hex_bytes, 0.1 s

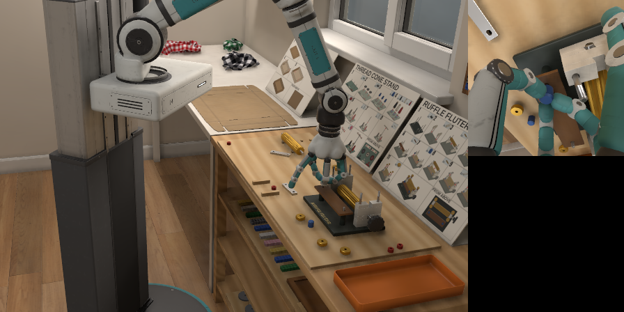R 274 712 1455, -2 100 -1, 51 0 -86, 10, tips 0 -13 131, 90 -29 145, 8 11 131, -7 10 132, -89 -29 145. Base. Camera 792, 1 40 92, 100 -3 0

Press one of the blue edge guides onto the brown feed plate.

80280B815800800800FFF800800800800800800800800800800800800800800800800800800
